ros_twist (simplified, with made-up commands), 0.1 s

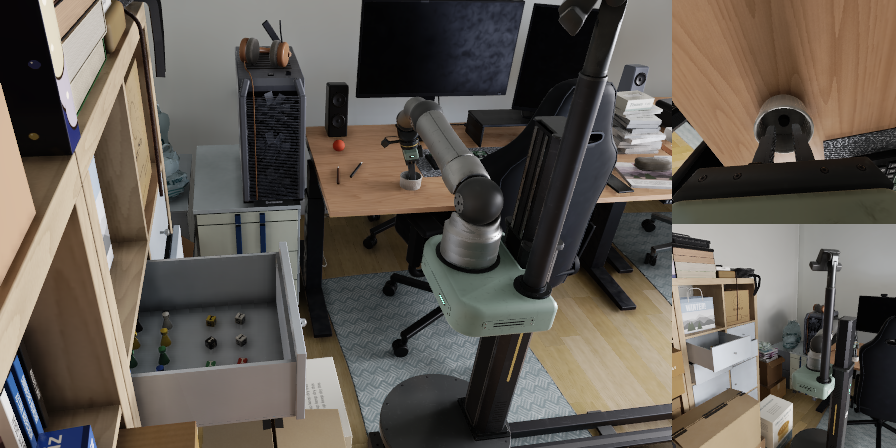R -29 -698 764, -19 2 -98, -14 -99 0, 23. Base. Camera 624 1148 1770, -17 -83 -54, -98 17 4

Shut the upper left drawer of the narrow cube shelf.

twist: {linear: {x: 0.033, y: 0.045, z: 0.194}, angular: {x: 0.05, y: -0.06, z: 0.00}}
gripper: {position: 0.023}
cmd_vel: {linear: {x: 0.000, y: 0.000}, angular: {z: 0.00}}
